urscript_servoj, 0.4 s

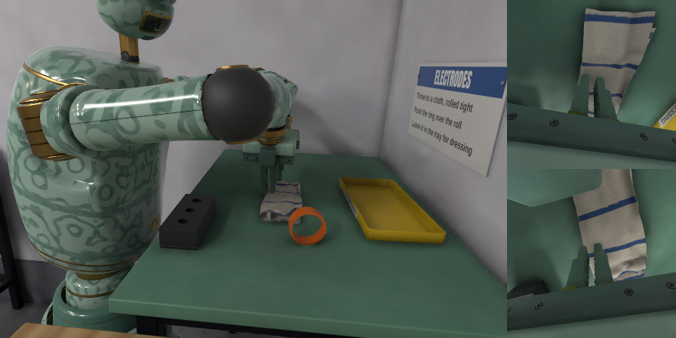R joints 115 24 -95 114 124 -89 31, 442 -20 913, 2 18 -98, 99 -11 0, 9. L joints 114 32 -95 113 127 -92 12, 458 66 912, -1 -17 -99, 99 -11 1, 9. Torso joints 208. Base. Camera 446 -752 1184, -5 95 -30, 100 6 3
servoj([2.0082, 0.4268, -1.6641, 1.9813, 2.1666, -1.5568, 0.5411]) # right
rq_move(234) # right
servoj([1.9916, 0.5543, -1.6593, 1.9787, 2.2179, -1.6106, 0.2095]) # left
rq_move(235) # left
set_torso([0.208])
set_base([0.000, 0.000, 0.0000])

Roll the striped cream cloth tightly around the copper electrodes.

servoj([1.9573, 0.4251, -1.6813, 1.9575, 2.1084, -1.5388, 0.5130]) # right
rq_move(233) # right
servoj([1.9419, 0.5407, -1.6705, 1.9468, 2.1619, -1.5899, 0.1838]) # left
rq_move(233) # left
set_base([0.000, 0.000, 0.0002])
